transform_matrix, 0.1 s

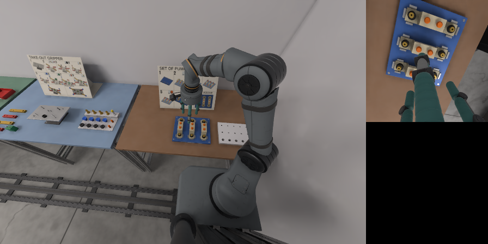R 440 174 1025, 0 0 -100, -51 -86 0, 74. Base. Head 5 56. Camera 11 175 1587, 56 5 -83, 9 -100 0
matrix: 0.862 -0.506 0.000 0.440 -0.506 -0.862 0.001 0.174 0.000 -0.001 -1.000 1.025; gripper: 0.074
base: 0.000 0.000 0.000
head: 0.086 0.977

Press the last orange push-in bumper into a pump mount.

matrix: 0.862 -0.506 0.004 0.443 -0.506 -0.862 0.004 0.212 0.001 -0.006 -1.000 1.051; gripper: 0.096
